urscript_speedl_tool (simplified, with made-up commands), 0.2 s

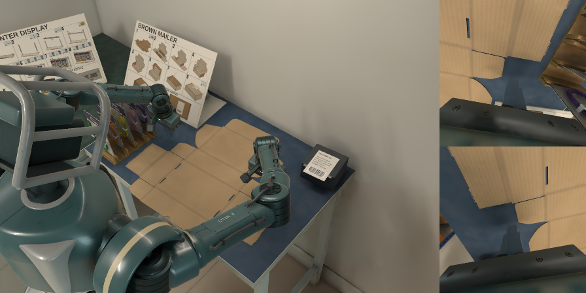R 109 1100 887, 7 99 12, -79 -2 62, 0. L -232 1105 1149, 4 99 15, -79 -6 61, 0. Base. Camera 1158, -3 72 70, 100 4 0

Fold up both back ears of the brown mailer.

right: speedl(in_tool([0.004, -0.012, 0.012, 0.00, 0.00, 0.00]), a=5)
right: rq_move(254)
left: speedl(in_tool([0.000, 0.000, 0.000, 0.00, 0.00, 0.00]), a=5)
left: rq_move(255)
set_base([0.000, 0.000, 0.00])
